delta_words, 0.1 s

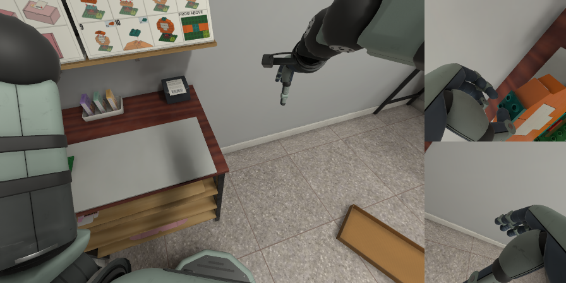R 184 294 400, 0 100 0, 14 0 99, 81, tips 13 -10 103, 18 89 104, 3 90 105, -11 90 102. L -560 422 300, 0 100 -1, 95 0 30, 9, tips 15 -24 90, 14 -55 92, 5 -37 62, -9 -34 56. Base. Camera 1398, 0 79 61, 100 0 0

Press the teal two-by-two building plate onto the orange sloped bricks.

R right 0 tipaway 0 L down 1 close 1t500500500i500500500m501500500r500500500 B500500500
